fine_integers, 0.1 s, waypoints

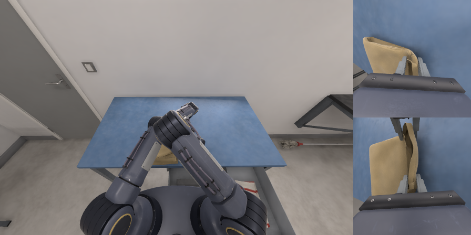R 460 -17 227, 48 45 -76, 8 -88 -47, 21. L 590 -1 225, -6 47 -88, 8 -88 -47, 29. Base. Camera 53 -1 960, 66 -1 -75, -1 -100 0
46005,-1699,22727,-25578,584,-6815,2122,58983,-82,22480,-26489,-1239,602,2922,0,0,0

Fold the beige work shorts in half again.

46144,-2460,22747,-26478,234,-7089,4026,59037,-925,22455,-27434,-1274,552,4020,-4,-81,-2
